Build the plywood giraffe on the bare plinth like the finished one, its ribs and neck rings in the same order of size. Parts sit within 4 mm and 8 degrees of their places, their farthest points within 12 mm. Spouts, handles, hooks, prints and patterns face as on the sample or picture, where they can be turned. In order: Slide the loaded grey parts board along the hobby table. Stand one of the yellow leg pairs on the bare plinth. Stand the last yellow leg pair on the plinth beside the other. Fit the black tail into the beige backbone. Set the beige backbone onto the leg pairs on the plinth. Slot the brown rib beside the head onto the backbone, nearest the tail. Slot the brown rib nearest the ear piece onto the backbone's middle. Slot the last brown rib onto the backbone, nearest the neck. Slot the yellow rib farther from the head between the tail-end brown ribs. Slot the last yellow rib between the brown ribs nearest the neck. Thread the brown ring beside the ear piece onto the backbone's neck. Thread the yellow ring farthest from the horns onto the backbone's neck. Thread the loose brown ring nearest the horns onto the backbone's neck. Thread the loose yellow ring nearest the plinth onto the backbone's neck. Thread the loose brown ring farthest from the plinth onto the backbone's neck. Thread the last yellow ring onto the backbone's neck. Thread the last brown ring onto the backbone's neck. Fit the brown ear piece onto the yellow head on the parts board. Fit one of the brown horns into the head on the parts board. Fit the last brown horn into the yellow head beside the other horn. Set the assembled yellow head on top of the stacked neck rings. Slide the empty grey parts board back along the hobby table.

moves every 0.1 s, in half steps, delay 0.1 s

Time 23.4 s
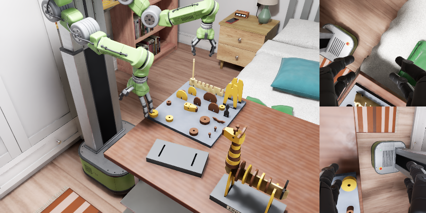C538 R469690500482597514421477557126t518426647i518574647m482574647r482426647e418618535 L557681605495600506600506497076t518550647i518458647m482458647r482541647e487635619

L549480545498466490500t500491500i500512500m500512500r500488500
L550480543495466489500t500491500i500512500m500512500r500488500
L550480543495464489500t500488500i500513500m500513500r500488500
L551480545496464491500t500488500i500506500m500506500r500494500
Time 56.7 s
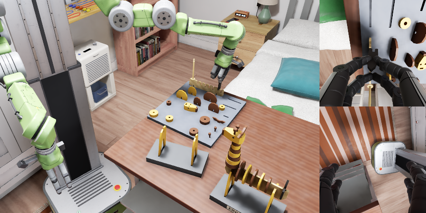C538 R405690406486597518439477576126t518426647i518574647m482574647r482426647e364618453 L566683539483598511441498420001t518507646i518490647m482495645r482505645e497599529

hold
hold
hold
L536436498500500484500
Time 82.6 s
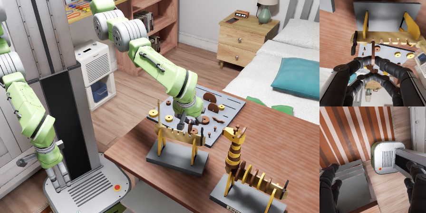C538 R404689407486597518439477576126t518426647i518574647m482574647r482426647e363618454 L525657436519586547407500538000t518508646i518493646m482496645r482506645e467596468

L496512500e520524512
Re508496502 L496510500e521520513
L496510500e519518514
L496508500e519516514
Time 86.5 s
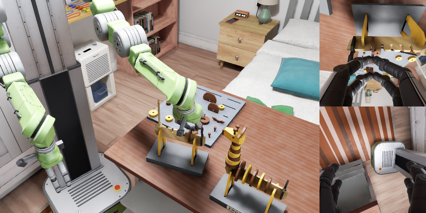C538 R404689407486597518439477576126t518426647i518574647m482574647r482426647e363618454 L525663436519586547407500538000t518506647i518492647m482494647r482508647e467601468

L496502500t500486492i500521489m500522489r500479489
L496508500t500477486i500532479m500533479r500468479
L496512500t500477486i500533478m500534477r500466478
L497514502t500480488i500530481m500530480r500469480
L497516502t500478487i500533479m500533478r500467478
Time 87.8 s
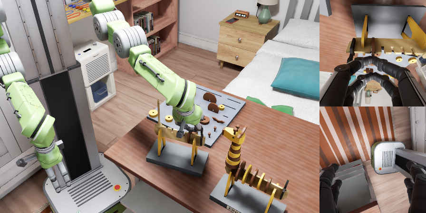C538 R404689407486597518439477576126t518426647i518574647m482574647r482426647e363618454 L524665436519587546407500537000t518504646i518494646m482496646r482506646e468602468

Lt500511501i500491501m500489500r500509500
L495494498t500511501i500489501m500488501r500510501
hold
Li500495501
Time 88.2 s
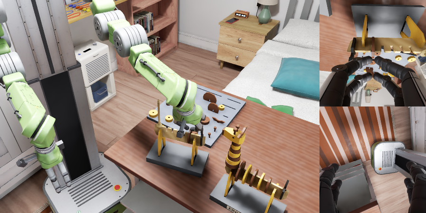C538 R404689407486597518439477576126t518426647i518574647m482574647r482426647e363618454 L524663435518586548407499538003t518510646i518491645m482492645r482509645e468600467

L497498499
L496488497
L496474500e517502518
L497462504499498498500e518500520
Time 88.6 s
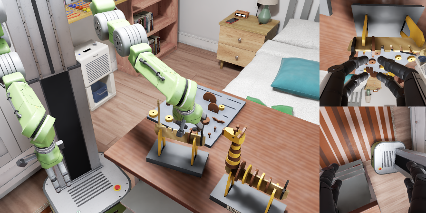C538 R404689407486597518439477576126t518426647i518574647m482574647r482426647e363618454 L524662435519586547407499538017t518516646i518484647m482484647r482516647e468599467

L499458510496496497500
L506472524494488497500
L513496541490480494500
L523516554486474492500
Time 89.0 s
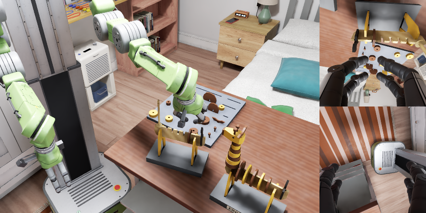C538 R404689407486597518439477576126t518426647i518574647m482574647r482426647e363618454 L525654438518587546406502534017t518516646i518484647m482484647r482516647e467598470

L526526563482472492500
L528530567482470492500
L525530566482468492500
L525532566483466491500e524544564
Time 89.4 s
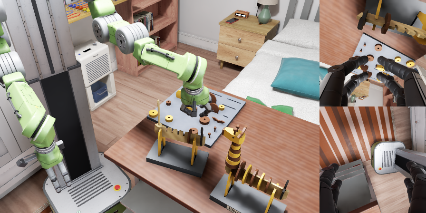C538 R404689407486597518439477576126t518426647i518574647m482574647r482426647e363618454 L531659450515591538401510513017t518516646i518484647m482484647r482516647e468605482

Re506500503 L525532566483466494500e523544563
L527532565484468495500
L528532567484468495500
L526534568484466495500
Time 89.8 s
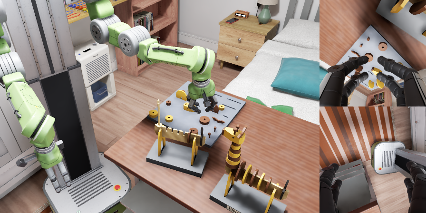C538 R404689407486597518439477576126t518426647i518574647m482574647r482426647e363618454 L538666464511595528402515487017t518516646i518484647m482484647r482516647e469612494

L525532566484466495500
L525532566485466497500
L525534566485466497500
L525534566486466499500
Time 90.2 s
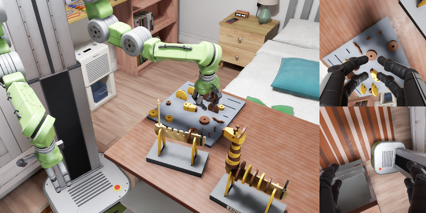C538 R404689407486597518439477576126t518426647i518574647m482574647r482426647e363618454 L544672476508598520408515464017t518516646i518484647m482484647r482516647e470617504

L525532566487466501500
L524532564487466501500
L524532564487466501500
L522530561487468501500
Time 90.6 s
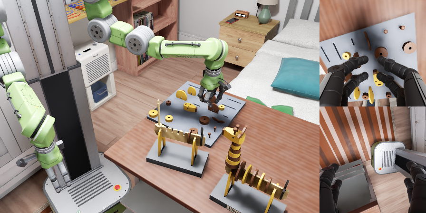C538 R404689407486597518439477576126t518426647i518574647m482574647r482426647e363618454 L551680492503599510422509438017t518516646i518484647m482484647r482516647e473619512

L520528556489472501500
L514524545491478500500
L508522535494482501500
L502520520496488500500
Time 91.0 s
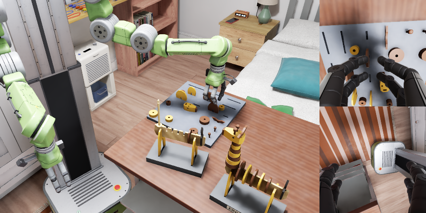C538 R404689407486597518439477576126t518426647i518574647m482574647r482426647e363618454 L557687503501600501437501423017t518516646i518484647m482484647r482516647e476620518

L498518508
hold
L493502499
L493500499500500500500
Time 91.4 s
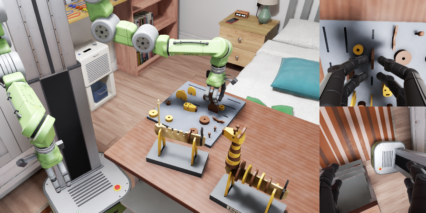C538 R404689407486597518439477576126t518426647i518574647m482574647r482426647e363618454 L558690506500600499441500419017t518516646i518484647m482484647r482516647e477621519

hold
L493502499
L493516499
L492530498
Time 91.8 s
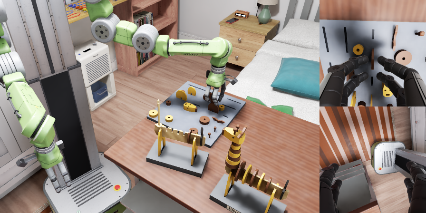C538 R404689407486597518439477576126t518426647i518574647m482574647r482426647e363618454 L558691506500600499441500419017t518516646i518484647m482484647r482516647e478621519

L492536498
L493534499t500498500i500503500m500503500r500497500
L493524499t500495500i500505500m500505500r500495500
L493512499i500505500m500505500r500495500
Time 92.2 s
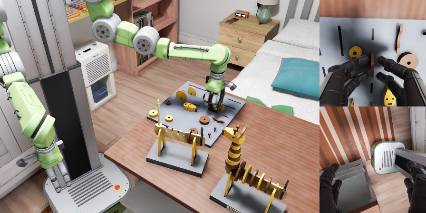C538 R404689407486597518439477576126t518426647i518574647m482574647r482426647e363618454 L558698506500600499441499419014t518515646i518485647m482485647r482515647e478623519

Lt500495500i500505500m500505500r500495500
Lt500495500i500505500m500505500r500495500
L493500499i500505500m500505500r500495500
Lt500499500i500501500m500501500r500499500
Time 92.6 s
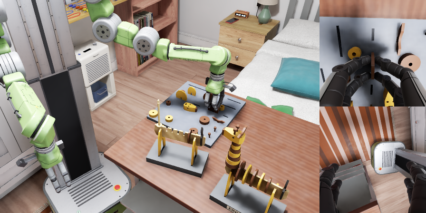C538 R404689407486597518439477576126t518426647i518574647m482574647r482426647e363618454 L558699506500600499441500419004t518509647i518490647m482490647r482510647e478624519

Lt500492496i500514493m500514493r500486493
L493498499t500483491i500526485m500526485r500474485
L493488499t500476485i500534477m500534477r500466477
L493472499t500477487i500533479m500533479r500467479
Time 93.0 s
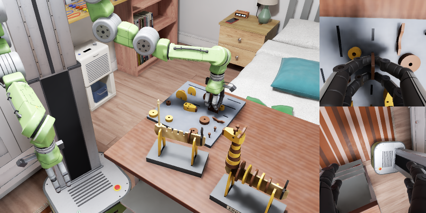C538 R404689407486597518439477576126t518426647i518574647m482574647r482426647e363618454 L558699506500600499441500419000t518508646i518492646m482492646r482508646e478624519

L491452496500502500500t500478487e526484506
L486438487500506500500e525482504
L474442469500516500500
L463452450500528500500
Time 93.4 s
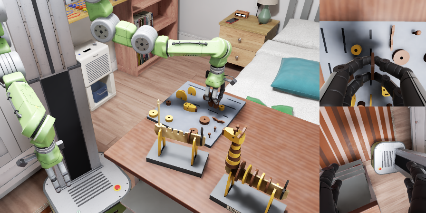C538 R404689407486597518439477576126t518426647i518574647m482574647r482426647e363618454 L557688504501600499438500421000t518507646i518492646m482492646r482507646e477622519

L454462438501534502500
L451466433501536502500
L450468431500538500500
L452470431500538500500
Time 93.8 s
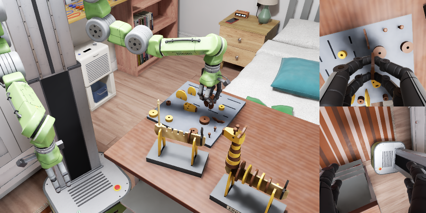C538 R404689407486597518439477576126t518426647i518574647m482574647r482426647e363618454 L548680491501600500421500439000t518507646i518492646m482492646r482507646e471620515

L452470431501538502500
L450470432501538502500
L451468433498538501500
L451468433498536501500
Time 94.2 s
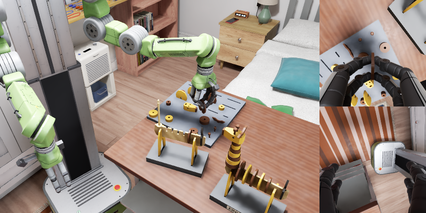C538 R404689407486597518439477576126t518426647i518574647m482574647r482426647e363618454 L539673477501600500407501464000t518507646i518492646m482492646r482507646e467619510

L452468431500536500500e510492481
L450470431501538502500e511492478
L453468432501538502500e512488480
L453468432500536500500e512488477
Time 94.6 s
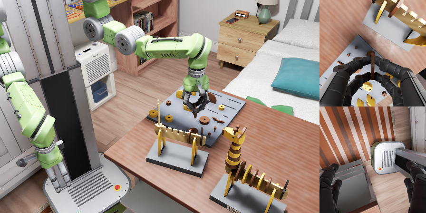C538 R404689407486597518439477576126t518426647i518574647m482574647r482426647e363618454 L529666462500600500400500491000t518507646i518492646m482492646r482507646e463617505

L453472432500536500500
L453472432498538501500
L456476438498536501500
L460484444500530500500
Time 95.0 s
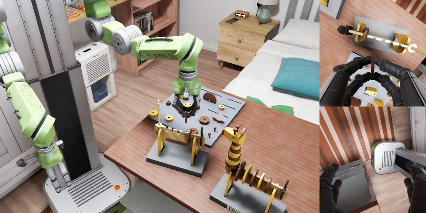C538 R404689407486597518439477576126t518426647i518574647m482574647r482426647e363618454 L520660448501600499402501519000t518507646i518492646m482492646r482507646e462614499

L466492455501524502500
L473496464500520500500
L482500476500514500500
L488504486500508500500
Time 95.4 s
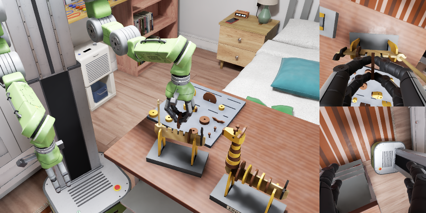C538 R404689407486597518439477576126t518426647i518574647m482574647r482426647e363618454 L514658439500600500406501535000t518507646i518492646m482492646r482507646e461611493

L492502493
hold
hold
hold
L497504499
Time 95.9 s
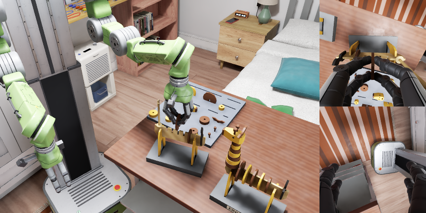C538 R404689407486597518439477576126t518426647i518574647m482574647r482426647e363618454 L513659437500600500407500537000t518507646i518492646m482492646r482507646e460611492

L496508500501500502500
L496510500
L496512500
L497512499
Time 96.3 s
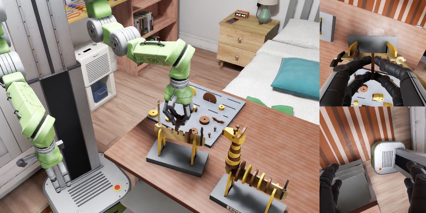C538 R404689407486597518439477576126t518426647i518574647m482574647r482426647e363618454 L513660437499600500407499537000t518507646i518492646m482492646r482507646e460612492

L497512499
L497512499
L496512500
L496508500
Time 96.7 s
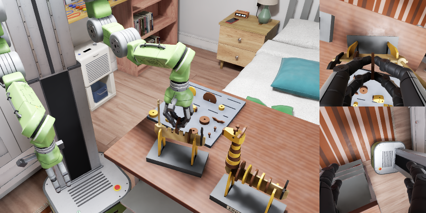C538 R404689407486597518439477576126t518426647i518574647m482574647r482426647e363618454 L513663437499600500407499537000t518507646i518492646m482492646r482507646e460613492

L496506500
L496510500
L496514500
L496514500
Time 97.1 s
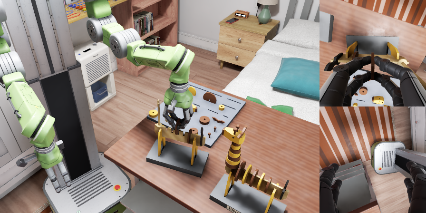C538 R404689407486597518439477576126t518426647i518574647m482574647r482426647e363618454 L513664437499600500407500537000t518507646i518492646m482492646r482507646e460614492

L497514499
L497514499
L496514500
L496512500
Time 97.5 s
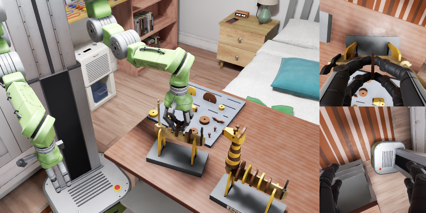C538 R404689407486597518439477576126t518426647i518574647m482574647r482426647e363618454 L513667437499600500407499537000t518507646i518492646m482492646r482507646e460615493

L496512500
L497514499
L496514500
L496514500
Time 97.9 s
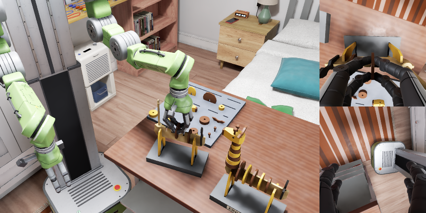C538 R404689407486597518439477576126t518426647i518574647m482574647r482426647e363618454 L513670437499600500407499537000t518507646i518492646m482492646r482507646e460617493

L496514500
L497512499
L497512499
L496512500
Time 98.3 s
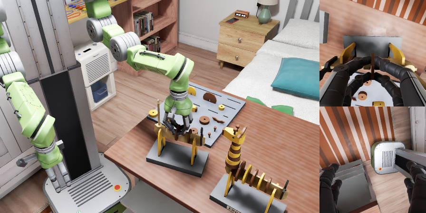C538 R404689407486597518439477576126t518426647i518574647m482574647r482426647e363618454 L513672437499600500407499537000t518507646i518492646m482492646r482507646e460618493

L496510500
L496512500
L496514500
L497516502
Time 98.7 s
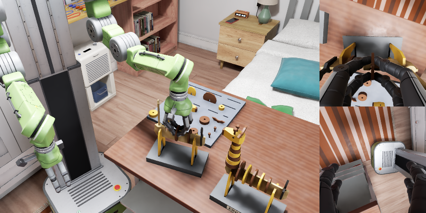C538 R404689407486597518439477576126t518426647i518574647m482574647r482426647e363618454 L513672437500600500407500537000t518507645i518492646m482492646r482507646e460618493

hold
R497502499 L497500499500500500500
hold
L497502499
hold
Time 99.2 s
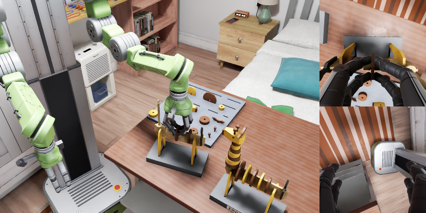C538 R404689407486597518439477576126t518426647i518574647m482574647r482426647e363618454 L513672437500600499407500537000t518507645i518492646m482492646r482507646e460618493

hold
hold
hold
L497502499501500502500
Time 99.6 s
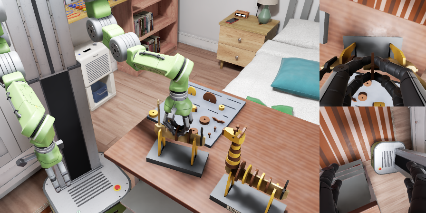C538 R404689408486597518439477576126t518426647i518574647m482574647r482426647e363618454 L513672437500600499407500537000t518507645i518492646m482492646r482507646e460618493

Lt500483491i500526486m500525486r500475486
Lt500494497i500509496m500509496r500491496
Lt500501500i500499500m500499500r500501500
Lt500501500i500499500m500499500r500501500
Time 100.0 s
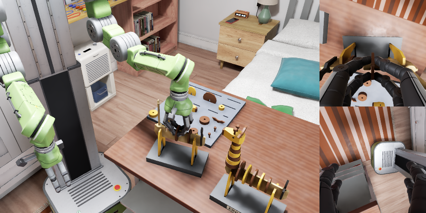C538 R404689407486597518439477576126t518426647i518574647m482574647r482426647e363618454 L513672437499600500407499537002t518508646i518491646m482491646r482508646e460618493

Lt500501500i500499500m500499500r500501500
Lt500501500i500499500m500499500r500501500
hold
hold
hold
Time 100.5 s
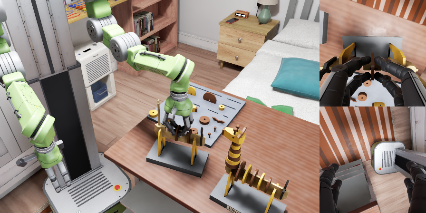C538 R404689407486597518439477576126t518426647i518574647m482574647r482426647e363618454 L513673437499600500407499537005t518510646i518489646m482489646r482510646e460618493

L496498497
L497494499
L497488499
L497480499
L496470500
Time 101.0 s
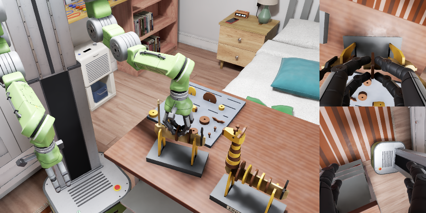C538 R404689407486597518439477576126t518426647i518574647m482574647r482426647e363618454 L513671437499600500407499537005t518510646i518489646m482489646r482510646e460617493

L497462499
L500464500502502499500r500501500
L507466501500504500500t500503500i500497500m500497500r500503500
L533468502498514497500t500505500i500495500m500495500r500506500
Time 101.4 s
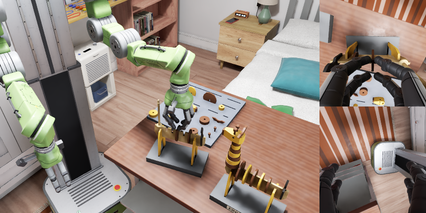C538 R404689407486597518439477576126t518426647i518574647m482574647r482426647e363618454 L513664437499600500407500538005t518510646i518489646m482489646r482510646e460614492

L558472506495524491500t500505500
L573478512493530488500
L575486520493534488500
L569496526495536487500t500501501
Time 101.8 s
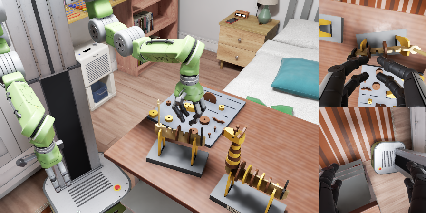C538 R404689407486597518439477576126t518426647i518574647m482574647r482426647e363618454 L525658439504600496414505551015t518515646i518484646m482485646r482516646e466612492

L560506530496538484500
L552514535496536484500
L545518539496536484500
L539520542497536483500
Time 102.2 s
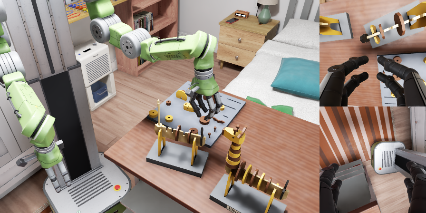C538 R404689407486597518439477576126t518426647i518574647m482574647r482426647e363618454 L539659445512599490432515572016t518516647i518484646m482484646r482516646e470616495

L534522545499536482500
Re508496502 L526522547499536482500e513542543
L522522552499536482500
L519522554501536481500
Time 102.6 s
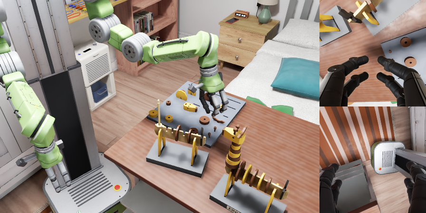C538 R404689407486597518439477576126t518426647i518574647m482574647r482426647e363618454 L548663454520597484456523587017t518516647i518484646m482484646r482516646e470624502

L515522556501534481500
L511522556503534480500
L509520557503534480500
L508522560504534479500
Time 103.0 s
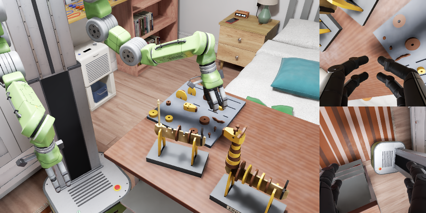C538 R404689407486597518439477576126t518426647i518574647m482574647r482426647e363618454 L553668466529593478483527595017t518516647i518484646m482484646r482516646e465632510

L508524560504534479500
L507522558506532478500
L505522559506532478500
L508522560506532478500
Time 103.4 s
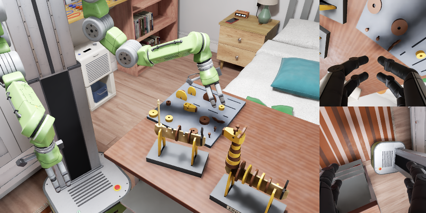C538 R404689407486597518439477576126t518426647i518574647m482574647r482426647e363618454 L555671477535590473508526596017t518516647i518484646m482484646r482516646e459638518

L510522559507532476500
L511522556507530476500
L512522555510530476500
L517520550510528476500
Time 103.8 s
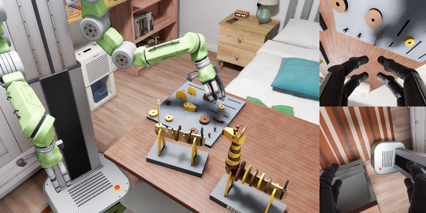C538 R404689407486597518439477576126t518426647i518574647m482574647r482426647e363618454 L559676491544584467536517592017t518516647i518484646m482484646r482516646e454643524

L515520544509526479500
L514516533506520483500
L512514525506516485500
L507514517506510490500
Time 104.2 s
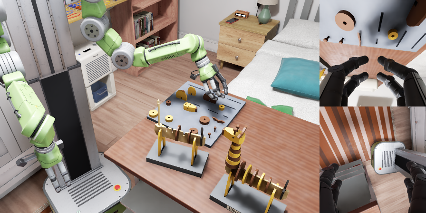C538 R404689407486597518439477576126t518426647i518574647m482574647r482426647e363618454 L563680501550579463555505584017t518516647i518484646m482484646r482516646e452645527

L500512509503504494500
L498508501501502497500
hold
hold
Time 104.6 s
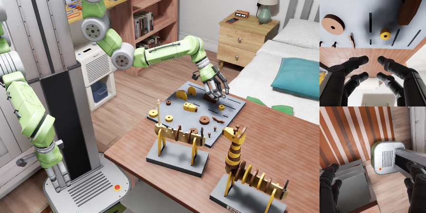C538 R404689407486597518439477576126t518426647i518574647m482574647r482426647e363618454 L565683504552577462559500581017t518516647i518484646m482484646r482516646e452646528

hold
L495500498
hold
L494500497
hold
L495500498
hold
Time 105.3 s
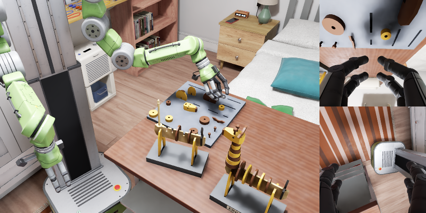C538 R404689407486597518439477576126t518426647i518574647m482574647r482426647e363618454 L565682504552577462559500581017t518516647i518484646m482484646r482516646e452646528

hold
B499500500
B491502500
B476506500
B461509500
